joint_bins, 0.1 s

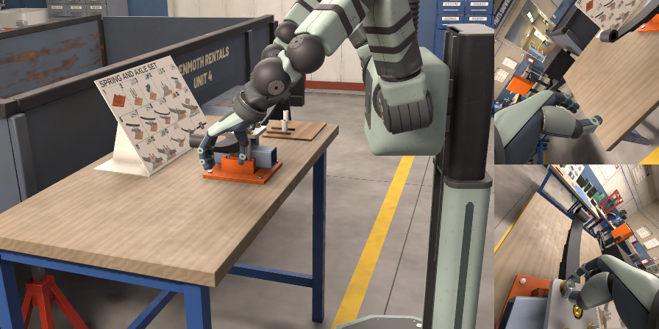R joints 155 20 31 128 12 0 -31, 438 -61 943, 3 2 -100, 76 64 3, 7, tips 13 25 104, 17 51 106, 5 38 53, -8 36 47. L joints 168 10 -44 116 -36 -22 -37, 433 380 998, 0 0 -100, -97 25 0, 40, tips 37 -22 103, 17 -75 105, 6 -75 107, -11 -74 102. Torso joints 634. Base. Camera 278 1467 1388, 10 -94 -34, -99 -10 -3

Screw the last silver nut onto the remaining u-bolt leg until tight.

128 129 128 127 127 125 124 20 129 127 128 128 129 128 128 128 128 128 128 128 128 128 128 128 128 128 128 126 128 128 128 128 128 128 128 128 128 128 128 128 128 128 128 128
